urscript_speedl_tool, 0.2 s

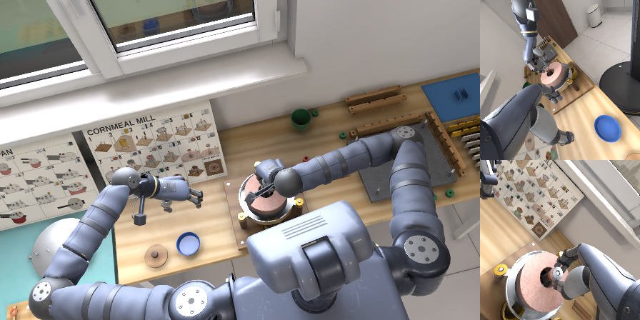R -21 1121 520, 0 100 0, -43 0 90, 18, tips 14 31 123, 24 65 124, 6 63 124, -10 43 56, -22 42 51. L -267 1095 449, 0 100 0, -98 0 -21, 70, tips 15 -4 125, 23 -90 126, 7 -89 126, -10 -40 66, -21 -39 60. Base. Camera 1307, -8 88 48, 100 9 0

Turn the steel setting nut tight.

speedl(in_tool([0.002, 0.001, -0.002, 0.00, 0.01, 0.84]), a=5) # right
rq_move(246) # right
set_thumb([-0.015, -0.083, 0.051]) # right
set_index([0.007, 0.041, 0.017]) # right
set_middle([0.000, 0.035, 0.019]) # right
set_ring([0.000, 0.000, 0.000]) # right
set_little([0.000, 0.000, 0.000]) # right
speedl(in_tool([0.000, 0.000, 0.000, 0.00, 0.00, 0.00]), a=5) # left
rq_move(69) # left
set_thumb([0.000, 0.000, 0.000]) # left
set_index([0.000, 0.000, 0.000]) # left
set_middle([0.000, 0.000, 0.000]) # left
set_ring([0.000, 0.000, 0.000]) # left
set_little([0.000, 0.000, 0.000]) # left
set_base([0.000, 0.000, 0.00])
